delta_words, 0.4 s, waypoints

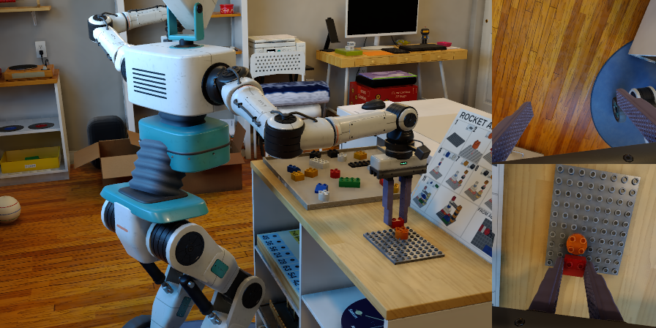R 357 597 1335, 0 100 -1, -96 0 -26, 31. L -281 402 2291, 0 100 0, 67 0 -74, 128. Base. Camera 640, -1 32 95, 100 3 0

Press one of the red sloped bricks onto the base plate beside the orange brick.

R right 1 down 13 near 1 tipaway 0 close 31 L right 0 B500500500
